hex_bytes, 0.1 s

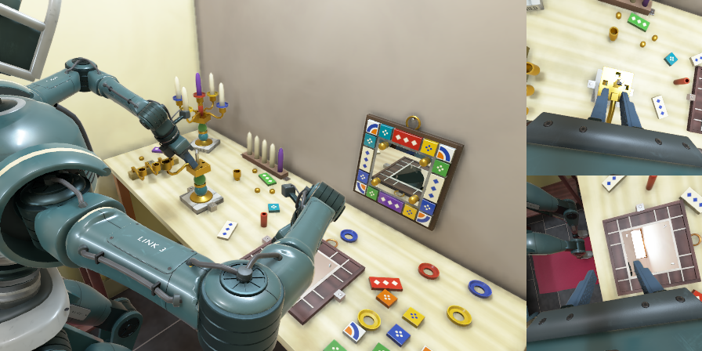R 54 555 559, -28 91 31, 74 0 67, 67. L -225 543 944, 35 88 32, 67 0 -74, 21. Base. Camera 707, 1 53 85, 100 -1 0

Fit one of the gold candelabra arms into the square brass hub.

8008008008008008006458018008007FE7E67FFC26800800800
